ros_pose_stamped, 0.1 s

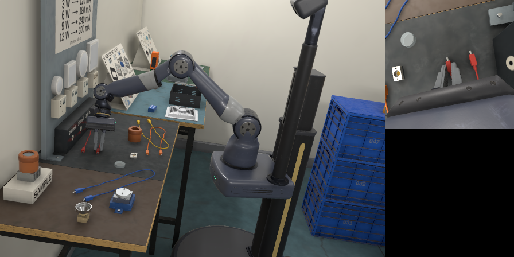R 652 6 16, 3 50 -87, 100 -6 0, 11. Base. Camera 595 1465 704, -19 -91 -36, -98 16 13
pose: {position: {x: 0.6519, y: 0.0062, z: 0.0159}, orientation: {x: -0.702, y: -0.663, z: -0.189, w: 0.177}}
gripper: {position: 0.0109}
base: {forward: 0.0000, left: 0.0000, turn_left: 0.000}

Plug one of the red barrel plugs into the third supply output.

pose: {position: {x: 0.6516, y: 0.0057, z: 0.0230}, orientation: {x: -0.705, y: -0.660, z: -0.189, w: 0.177}}
gripper: {position: 0.0000}
base: {forward: 0.0001, left: -0.0001, turn_left: 0.000}
